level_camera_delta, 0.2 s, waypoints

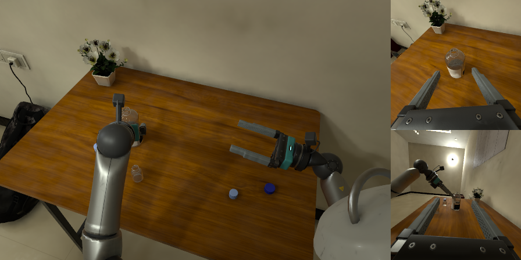R 120 542 473, -94 -12 32, 32 0 95, 80. L -184 580 533, -13 65 75, 99 1 16, 80. Camera 1458, 1 74 67, 100 -1 0

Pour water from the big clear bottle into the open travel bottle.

R500501500500500500500 L497515514500500500500
